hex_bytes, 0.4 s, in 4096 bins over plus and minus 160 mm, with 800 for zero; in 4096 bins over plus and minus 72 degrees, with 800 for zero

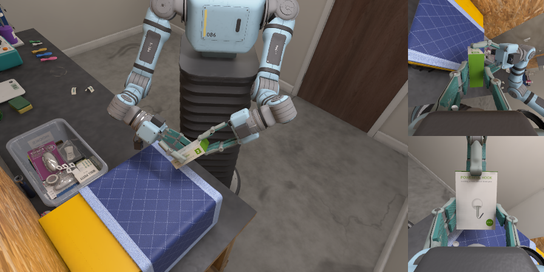R -23 608 500, 83 41 -37, -18 -43 -89, 74. L 45 567 507, -84 54 -8, -52 -73 46, 30. Camera 902, 5 73 68, 100 -6 0

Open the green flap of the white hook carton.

8008057F68028017FB6C27FD81276F807807808C72
